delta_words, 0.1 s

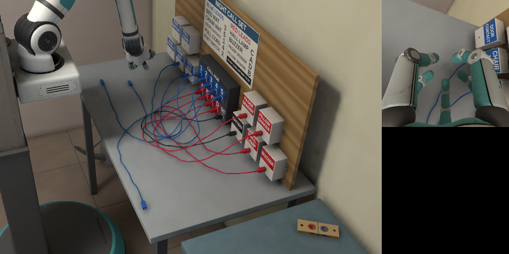R -167 1069 1890, 5 70 71, 94 21 -27, 49, tips 0 -32 146, 31 -10 146, 19 27 146, -19 26 147, -31 -10 147. Base. Camera 1201, 3 60 80, 100 -5 0

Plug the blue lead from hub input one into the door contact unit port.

R left 16 down 4 near 13 ccw 10t500500500i500500500m500500500r500500500l500499499 B500500500
